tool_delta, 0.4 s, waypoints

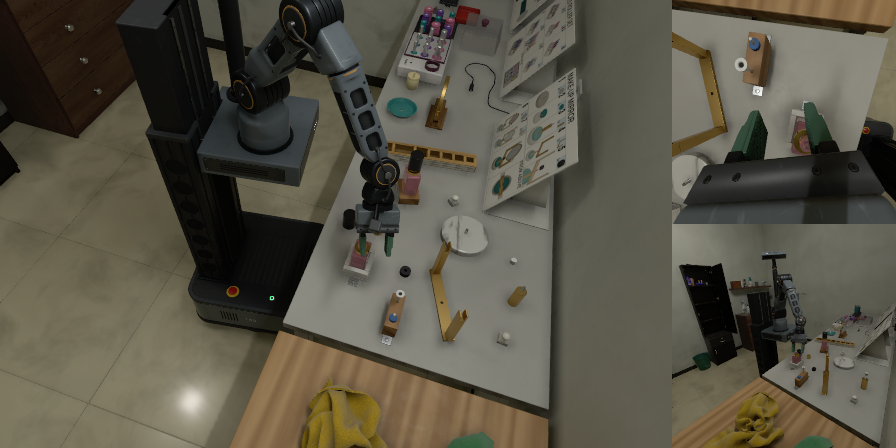R 136 856 580, 2 85 -53, -100 1 -3, 48. Base. Camera 1777, 4 80 60, 100 -5 0

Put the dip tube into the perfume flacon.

R557450544504507494493 B500500500
